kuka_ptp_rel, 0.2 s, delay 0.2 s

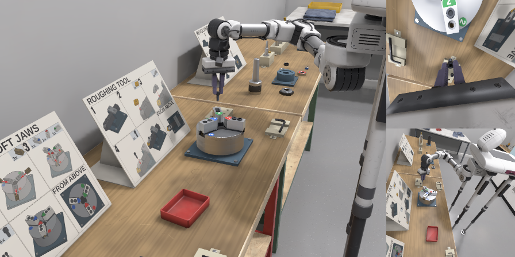R joints 62 96 -78 117 -79 97 -69, 666 -21 163, 1 0 -100, 82 58 1, 13. Torso joints 626. Base. Camera 165 1300 688, 37 -82 -43, -91 -41 -1

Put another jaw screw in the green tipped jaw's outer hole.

PTP_REL {A1 -2.65, A2 0.37, A3 -0.37, A4 1.12, A5 0.57, A6 -0.93, A7 4.99}
GRIP(0.4)
